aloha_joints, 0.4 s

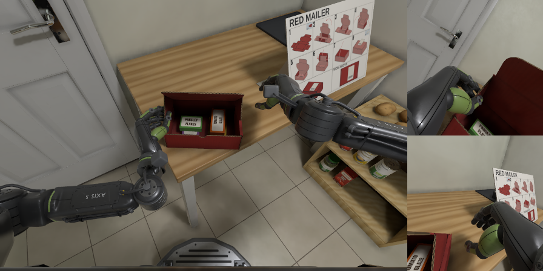R joints 65 59 -79 128 11 -66 111, 519 -168 931, 48 36 -80, 87 -35 35, 38, tips 15 21 124, 21 73 125, 4 74 125, -13 74 122, -28 76 109. L joints 36 39 -83 124 -53 -89 160, 467 105 914, 87 -46 -16, -49 -82 -31, 1, tips 18 -42 123, 22 -60 126, 4 -55 124, -12 -50 120, -28 -53 109. Torso joints 368. Base. Head 0 54. Camera 94 0 1327, 59 0 -81, 0 -100 0
[0.628, 0.683, -1.446, 2.165, -0.923, -1.559, 2.799, 0.01, 0.018, -0.042, 0.123, 0.022, -0.060, 0.126, 0.004, -0.055, 0.124, -0.012, -0.050, 0.120, -0.028, -0.053, 0.109, 1.127, 1.021, -1.376, 2.235, 0.187, -1.151, 1.929, 0.39, 0.015, 0.021, 0.124, 0.021, 0.073, 0.125, 0.004, 0.074, 0.125, -0.013, 0.074, 0.122, -0.028, 0.076, 0.109, 0.368, 0.000, 0.000, 0.000, 0.000, 0.944]

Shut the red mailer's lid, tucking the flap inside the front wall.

[0.631, 0.685, -1.445, 2.166, -0.909, -1.555, 2.789, 0.00, 0.019, -0.053, 0.118, 0.020, -0.047, 0.121, 0.004, -0.052, 0.123, -0.012, -0.050, 0.120, -0.028, -0.054, 0.109, 1.422, 0.889, -1.354, 2.166, 0.675, -1.347, 1.557, 0.49, 0.015, 0.016, 0.124, 0.021, 0.079, 0.125, 0.004, 0.078, 0.125, -0.013, 0.079, 0.122, -0.028, 0.081, 0.109, 0.366, 0.000, 0.000, 0.000, 0.000, 0.944]
